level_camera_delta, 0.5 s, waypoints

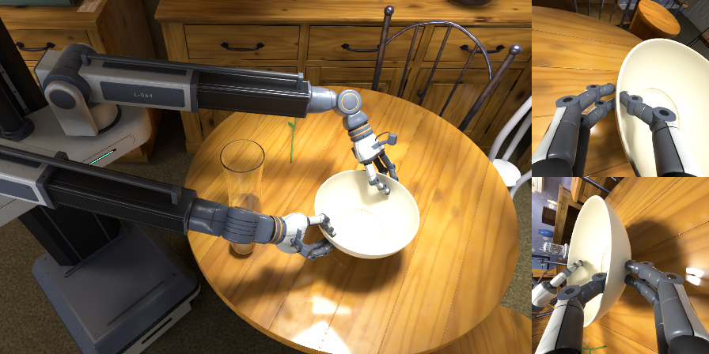R 147 806 474, 81 55 20, -37 75 -56, 8, tips 0 -12 143, 12 14 145, -12 12 146. L 315 809 625, 45 64 -63, -61 -29 -73, 0, tips 0 6 144, 12 -15 145, -12 -8 146. Camera 1692, 0 77 63, 100 0 0

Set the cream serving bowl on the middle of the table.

R499474577501484498492t500512495i500486494m500480491 L479475597500485500500t500477485i500519492m500521488
